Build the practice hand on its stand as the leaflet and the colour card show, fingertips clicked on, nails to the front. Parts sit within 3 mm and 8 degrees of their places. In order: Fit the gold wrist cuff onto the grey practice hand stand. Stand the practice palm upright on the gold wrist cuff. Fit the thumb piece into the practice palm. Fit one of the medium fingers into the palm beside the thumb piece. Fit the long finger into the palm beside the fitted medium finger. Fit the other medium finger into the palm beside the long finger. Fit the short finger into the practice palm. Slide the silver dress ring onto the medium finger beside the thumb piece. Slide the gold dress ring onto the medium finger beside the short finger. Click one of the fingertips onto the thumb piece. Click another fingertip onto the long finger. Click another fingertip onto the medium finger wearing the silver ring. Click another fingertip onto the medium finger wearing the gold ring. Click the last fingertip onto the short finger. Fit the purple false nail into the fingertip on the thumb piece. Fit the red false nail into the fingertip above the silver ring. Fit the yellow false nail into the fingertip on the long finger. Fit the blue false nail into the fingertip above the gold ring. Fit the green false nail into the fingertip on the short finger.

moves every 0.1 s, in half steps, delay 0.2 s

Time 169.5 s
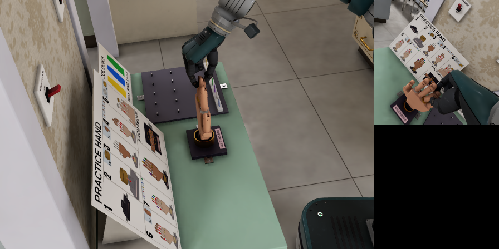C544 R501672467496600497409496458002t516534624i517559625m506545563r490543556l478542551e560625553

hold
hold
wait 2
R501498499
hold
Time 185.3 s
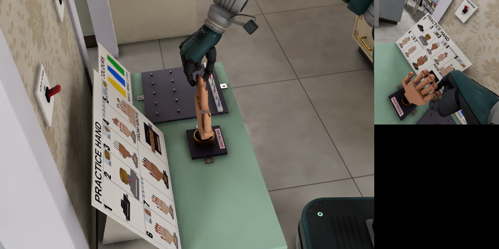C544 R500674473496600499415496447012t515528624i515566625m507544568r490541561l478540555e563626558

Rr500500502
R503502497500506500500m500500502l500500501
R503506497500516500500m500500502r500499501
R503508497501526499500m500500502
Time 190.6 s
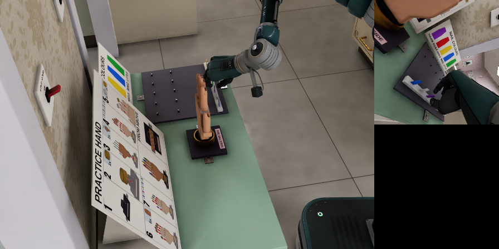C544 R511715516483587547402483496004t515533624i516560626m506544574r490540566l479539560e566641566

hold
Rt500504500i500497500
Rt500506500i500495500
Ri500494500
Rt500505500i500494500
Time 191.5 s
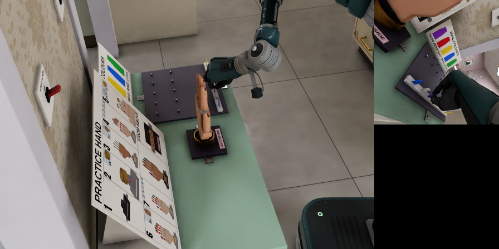C544 R511716516483587547402483496000t515539625i516554626m506544574r490540566l479539560e566642566

R517414438500498500500t501511495i502487495l501500497e484452468
R521426413i502489496m500500497r500500497e466456445
R524440402t501512496i502489496m500500497r500500497l501501497e456462429
R526448395500498500500m500500497e454466417
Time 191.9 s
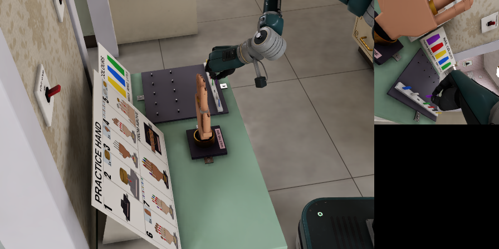C544 R513701510482587547402483495000t515540624i517552625m506544572r490540563l479539557e565634564

R526450395501496501500m500500497r500500497e458468413
R526450395m500500497r500500497l500500498e463470409
R526450395500498500500e476454403
R524448396500498500500t502511496m500500497r500501498l500500498e490438398
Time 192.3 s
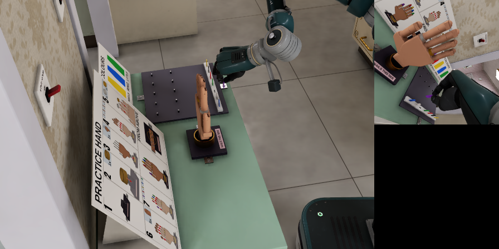C544 R517691492482587546402483493000t515541624i517552626m506544569r490540561l479540555e556627547

R519448396e504426395
R499452398500496500500m500500497r499501498l500501498e506446403
R473456403e501472415
R440466420499498501500e494498435
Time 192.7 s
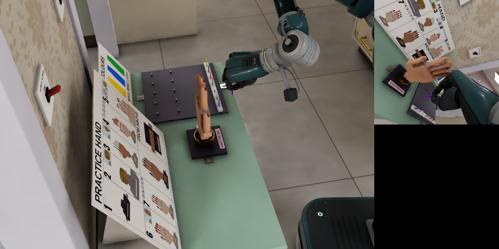C544 R522681471480586547402482492000t515541624i517552626m506544565r491540558l479540553e553615526

R419480436m500501499r500502499l500501500e489512447
R428504460e486524464
R453522478e481536482
R480522494e485532495
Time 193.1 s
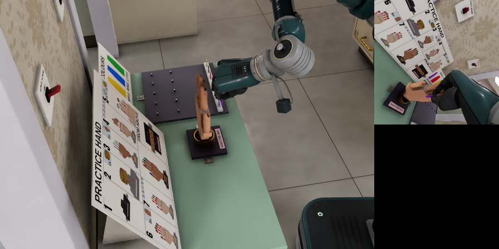C544 R511673451480587546402482490000t515541624i517552626m506544563r490541556l478541551e553612511

R496510498
hold
hold
R501500499501498501500
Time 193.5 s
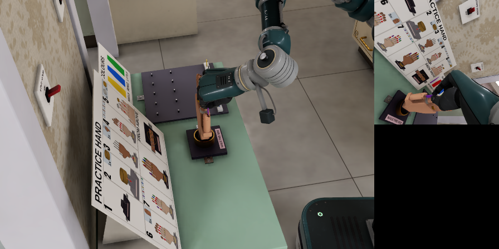C544 R505676449480587546402482490000t515541624i517552626m506545563r490543556l478542551e550617508

R501502499503492500500
R504504499506488500500
R504504502506490500500
R503504500
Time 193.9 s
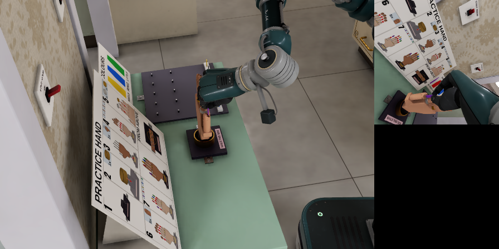C544 R505676449479586546402482489000t515541624i517552626m506545563r490543556l478542551e550617509

R499504499
R497504497
R497504497
R501506499
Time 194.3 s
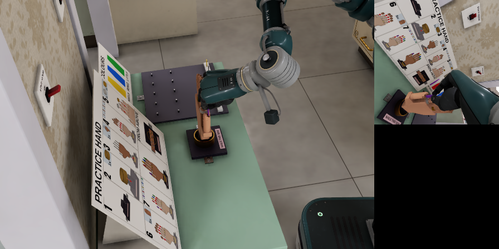C544 R505677449476585547403482483000t515541624i517552626m506545563r490543556l478542551e550617510

R504510499
R504512499
hold
hold
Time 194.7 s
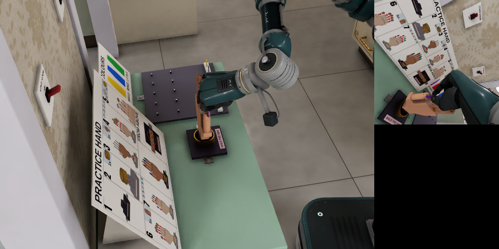C544 R504678449476585547403482483000t515541624i517552626m506545563r490543556l478542551e550618509

hold
Rt501506498i501494498
Rt500501500i500499500
Rt500499500i500501500
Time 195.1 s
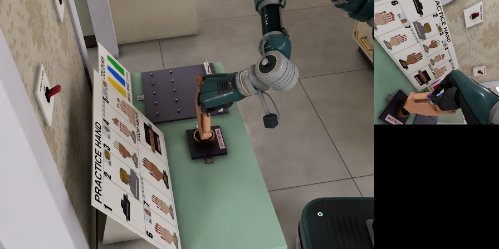C544 R505679449476585547403482483000t515541624i517552626m506545563r490543556l478542551e550619509

Rt500498500i500501500
Rt500498500i500502500
Rt500498499i499505500
Rt500495499i498513500m500499504r500498502l500499501
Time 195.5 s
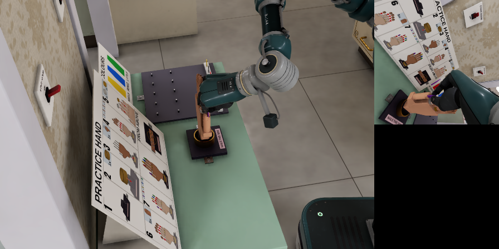C544 R505679449476585547403482483000t515538625i517552626m506545563r490543556l478542551e550619509

Rt501494500i498516500m500498507r500498506l501498505
Rt501496500i499510499m500497505r500500505l500499503
Ri500501499m500500505r500499503l501498504
R506488500t500501501i500496500m500501505r500500502l501498503
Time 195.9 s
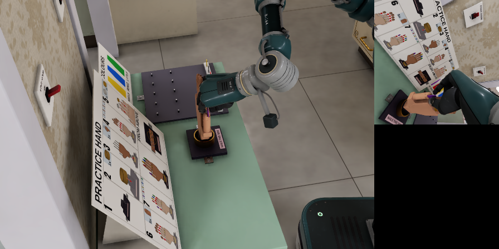C544 R505679449476585547403482483004t515534624i515561626m506544566r490541558l478541553e550619509

R511462500m500501504r500500502
R532450506t500501500r500500502l500500502
R566466516497500500500m500500502r500500502e516470520
R583494535496502498500m500500501r500500502l500500501
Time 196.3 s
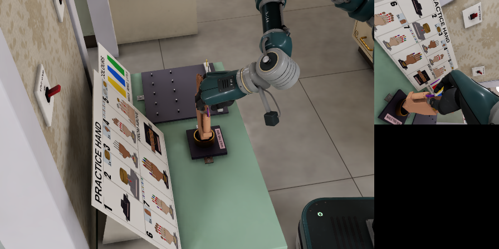C544 R505677449476585547403482483005t515532625i515562626m506543573r490541562l479538557e550617510

R575514561492502497500r500500502l500500501
R547530584487504495500
R514538598483506496500e511524612
R493542602482506495500e519532621
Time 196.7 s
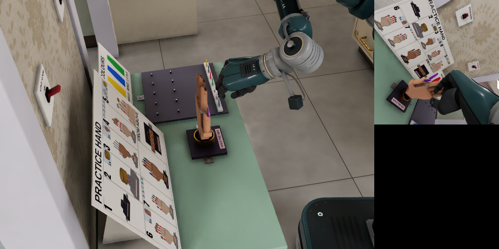C544 R518673453476586545403482484004t515533624i515561626m506543574r490541565l479538559e553613518

R484542601482504495500e530538624
R484542601482504495500
R483542600483504496500
R483542600483504496500
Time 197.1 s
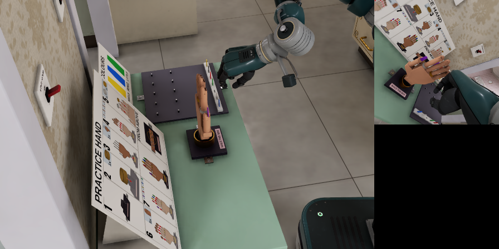C544 R520682476480592533402483489004t515533624i515561626m506543574r490541566l478539559e557619542

R482542601482504495500e572554611
R482540601480506496500e581550600
R482540601482506498500e585548590
R483542600482504498500e589550579
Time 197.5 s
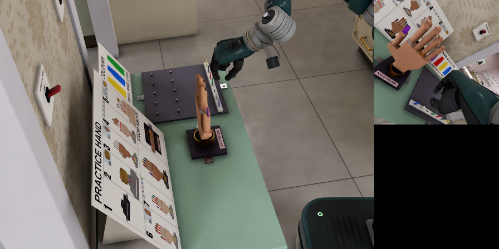C544 R516691496484596522401485494004t515533624i515561626m506543574r490541566l478539559e569630566

R482542601480504496500
R483542600482504495500
R482542598483504496500
R484542583485504498500
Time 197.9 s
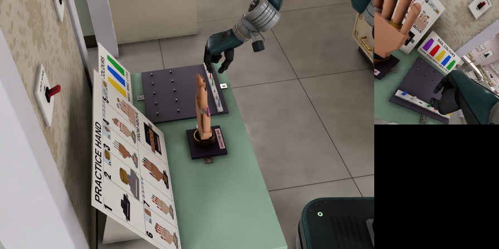C544 R512699515486598511401486499004t515533624i515561626m506543574r490541566l478539559e586640582

R491546555
R498538524494502500500
R500520506
hold
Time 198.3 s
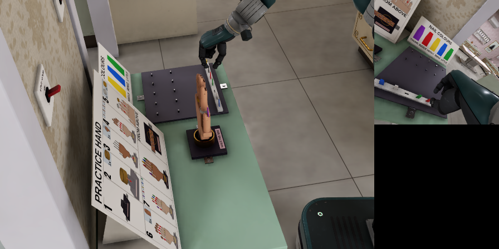C544 R509709534489599499401489503004t515533624i515561626m506543574r490541566l478539559e598647589

hold
R503514497503498500500
R503528497503496500500
R503526497
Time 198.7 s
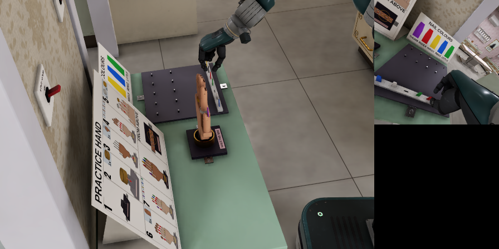C544 R508712535489599498401489504004t515533624i515561626m506543574r490541566l478539559e599648589

R503508497500498500500e499496499
hold
hold
hold
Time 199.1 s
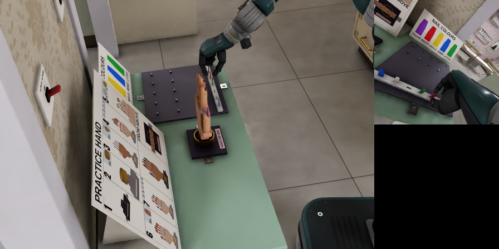C544 R509716535490599499401490501004t515533624i515561626m506543574r490541566l478539559e598649589

Rt500502500i501496500
Rt500504500i501494500
Ri501494500
Rt500504500i501494499
Rt500504500i501495499
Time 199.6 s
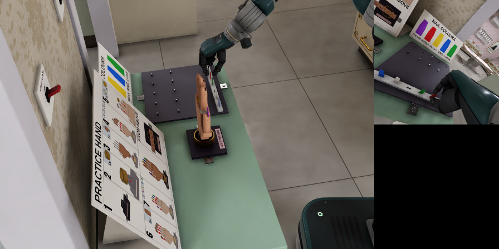C544 R509716535490599499401490501001t515535624i516558626m506543574r490541566l478539559e598648589

hold
R500494497t499500500i500499500
R500470489t500504498i500496498m500500499
R501442477t501508497i501492497m500500497r500500497l501501498
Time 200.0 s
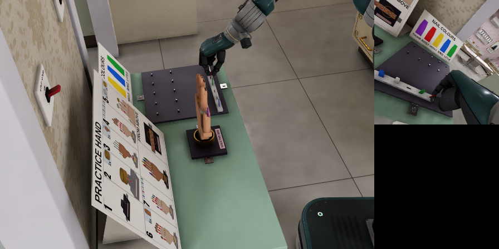C544 R509716535490599499401490501000t515539624i517553625m506543574r490541566l478539559e598648589

R499426449t501511496i501490496
R498424423500498500500m500500497r500500497l501501497
R495426409m500500497r500500497e445458469
R495428406500498500500t501509497m500500497l500500498e442454464
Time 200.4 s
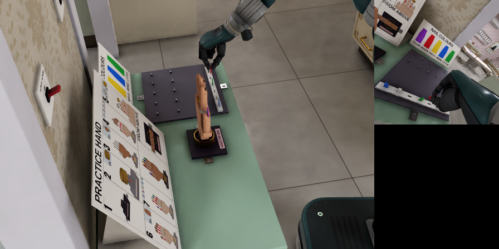C544 R508704528489599498401489501000t515540624i517551625m506543571r490541563l479539557e596645588

R497428408m500500497r500500497l500500498e442452458
R497428408500498500500m500500497l500500498e444454454
R497426408m500500497r500501497l500501498e445452450
R497426408e449450444
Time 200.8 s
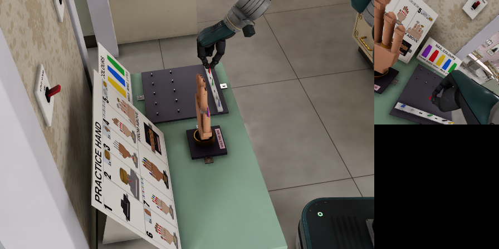C544 R507690509490599498401490500000t515540624i517551625m506544568r490541560l479540555e584636580

R497428408500498500500m500500497r499501498l500501498e453450440
R497428408e456452437
R497428408499498501500m500501498r500501498l500501498e459452432
R495426406499498501500e465452429
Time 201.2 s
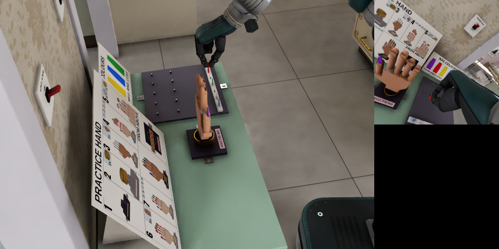C544 R506675491490599498401490499000t515540624i517551625m506544564r490542557l479541552e573626568

R495428406
R498432407500498500500
R497446405
R497468408e474474421
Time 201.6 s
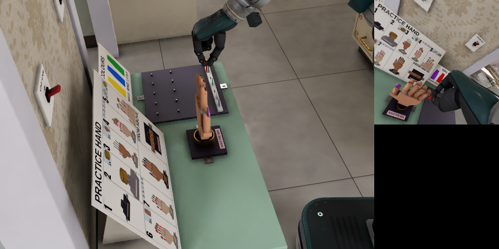C544 R505660472490599497401490498000t515540624i517551625m506545563r490542556l478542551e565616553

R498506436e478492447
R501534469499498501500e484510480
R500534494
hold
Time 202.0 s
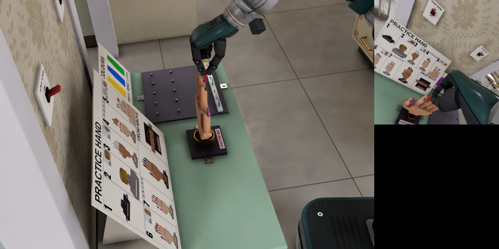C544 R504657456490599497401490497000t515540624i517551625m506545563r490542556l478542551e560610538

hold
hold
hold
R500500497503498497500
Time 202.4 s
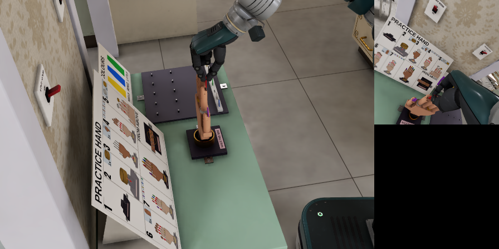C544 R504660456490599496401490496000t515540624i517551625m506545563r490542556l478542551e559612538

R499502496503498494500
R500504494
R502506496
R500504497
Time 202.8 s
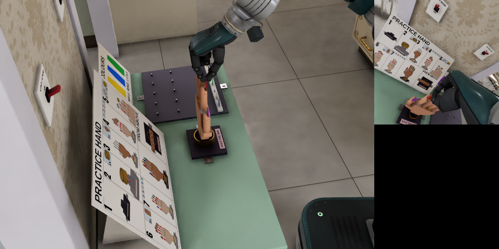C544 R504660456492600497400492495000t515540624i517551625m506545563r490542556l478542551e558612538

R497502497
R499504496
R500508497
R503512497
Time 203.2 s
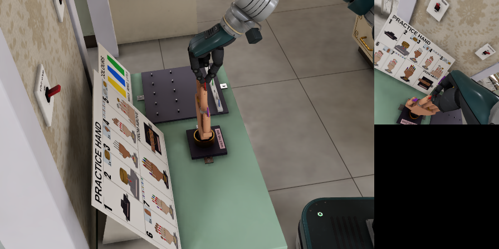C544 R503661456492600497400492495000t515540624i517551625m506545563r490542556l478542551e558613537

R504510499
R504506499
hold
hold
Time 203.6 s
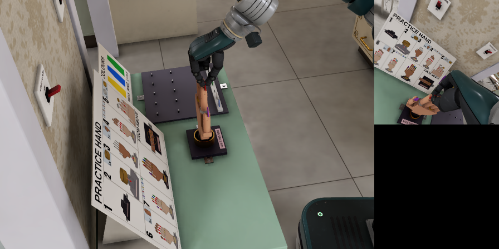C544 R503663456492600497400492495000t515540624i517551625m506545563r490542556l478542551e557614537

hold
Rt501505499i501495499
Rt501500500i500499500
Rt500499500i500501500
Rt500498499i500502499
Rt500498500
Rt500497500i500503500
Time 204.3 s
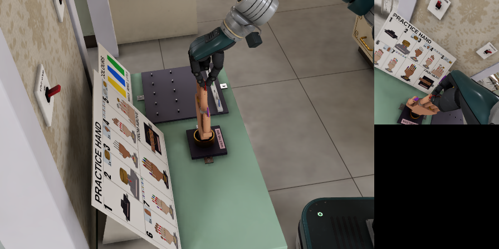C544 R503663456492600497400492495000t515538624i517552625m506545563r490542556l478542551e557614537

Rt500497500i499504500
Rt500498500i499505500m500498503r500498503l500499501
Rt500498501i499505501m500499507r500498506l501498505
Rm500501506r500499505l500499504
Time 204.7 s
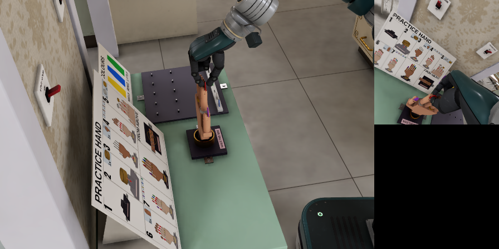C544 R503663456492600497400492495000t515535624i517555625m506545563r490542556l478542551e557614537

R503484503m500500503r500500503l500499503
R502458511i500501500m500500502r500500502l501498503
R504452537m500500502l501498503
R505476574500502500500m500500502r500500502e531500564
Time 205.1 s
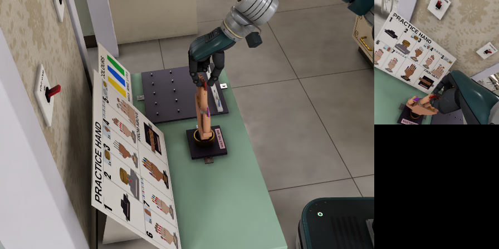C544 R503662456492600497400492495004t515533625i516560626m506544569r490541561l478540555e558614538

R504506602m500500502r500500502e539516587
R504524611500502500500m500500502l500501501e543528591
R505536606500502500500m500500502r500500502e543538588
R506546601m500500502l500501501e543544582
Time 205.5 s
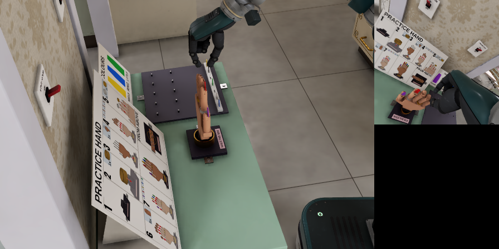C544 R504657470492600497400492496004t515533625i516561626m507544572r491540564l479538558e564613549

R504554596501502501500l500500501e545548575
R505560594501504501500l500500501e548548570
R505562594
R505562594500502500500
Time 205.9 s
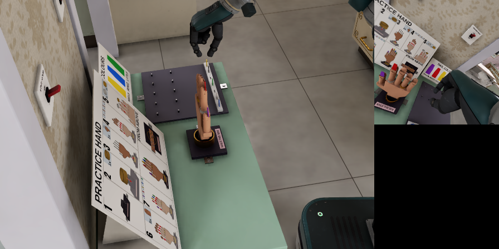C544 R504666491491600497400491498004t515533625i516561626m507544574r491540565l479539559e573622566

R505564594500502500500
R506564592501504501500
R505564591
R505562591e561544539
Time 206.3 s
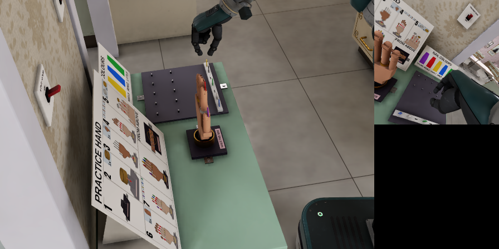C544 R505679511491600497400491499004t515533625i516561626m507544574r491540566l479539560e584633579

R505562594499502501500e564536534
R505562594499504501500
R503564592
R503564589501502501500
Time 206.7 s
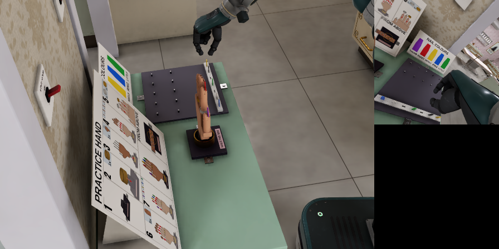C544 R505691528490599498400490501004t515533625i516561626m507544574r491540566l479539560e596642587

R504562575
R504556548
R502540520
R503520503
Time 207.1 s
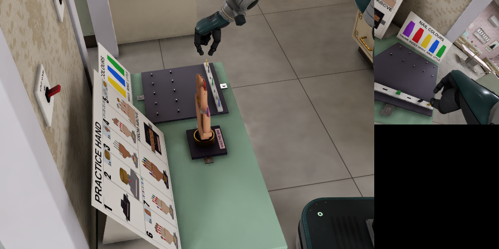C544 R506706549489599498401489503004t515533625i516561626m507544574r491540566l479539560e606648591

hold
hold
hold
hold
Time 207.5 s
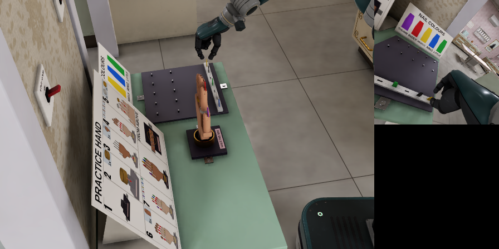C544 R506712552489599498401489503004t515533625i516561626m507544574r491540566l479539560e607650591

hold
R500496497
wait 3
R503516500
R503530500
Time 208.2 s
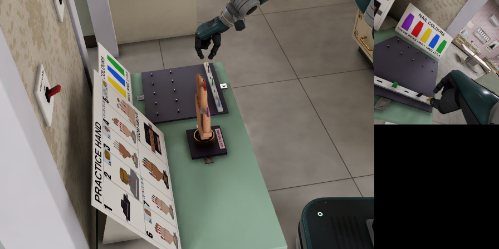C544 R506711552489599498401489503004t515533625i516561626m507544574r491540566l479539560e606650591

R503526500
R501510499
hold
hold
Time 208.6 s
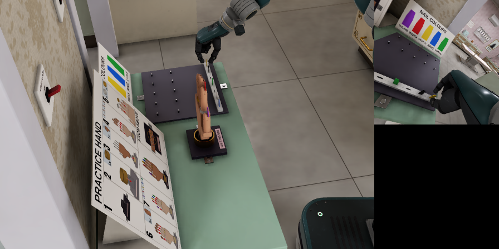C544 R506716552489599498401489503004t515533625i516561626m507544574r491540566l479539560e606651591

Rt500504500i500497500
Rt500506500i500495500
Rt500506500i500495500
Rt500506500i501494500
R503494497t500505500i501494500
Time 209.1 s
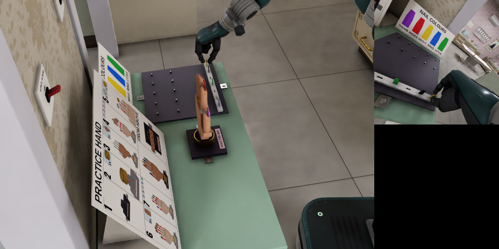C544 R506716552489599498401489503000t515537625i516558626m507544574r491540566l479539560e606651591

R506470492t500503499i500496499
R508442482t501507497i501494497m500500499l500500499
R513422455t501512496i501491496m500500497r499500497l501500497e503480500
R521420432t501513495i502489496e490472495
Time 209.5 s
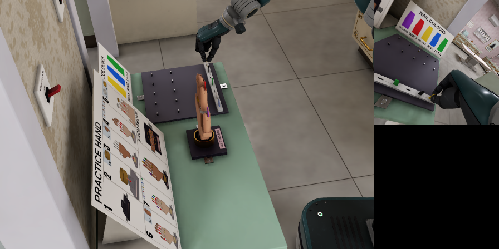C544 R506714552489599498401489503000t515540625i516554626m507544574r491540566l479539560e606650591

R526420416m500500497r500500497e483472494
R526422416m500500497r500500497l501500497
R528422418m500500497
R528422418m500500497r500500497
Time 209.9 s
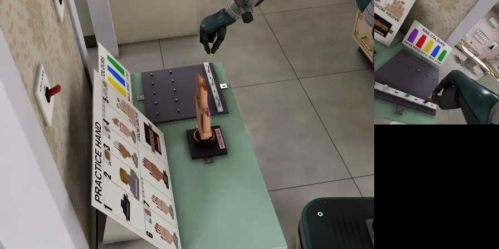C544 R510698540489599498401489503000t515542624i516554626m507544571r490540563l479539557e605646591

R528422415500498500500t502511496m500500497r500501497l500500498
R525424415
R518428410m500500497r500501497l500501498
R510432407e441436454
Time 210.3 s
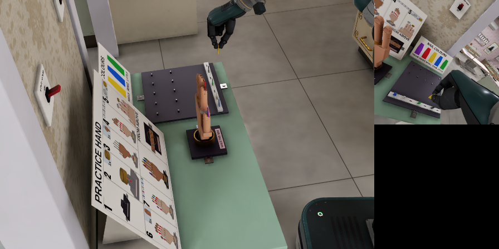C544 R516680521489599498401489502000t515542624i516554626m507544567r490541559l479539553e598639587

R496440401
R486448399m500501498r499501499l500501499
R477458396
R469462395
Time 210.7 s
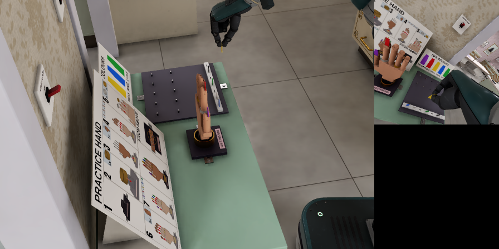C544 R516667502489599498401489502000t515542624i517554626m507544564r490541557l479540552e586627578

R466464395e436456412
R466464395501498501500e444458410
R469464395e450464407
R470470400e456476410
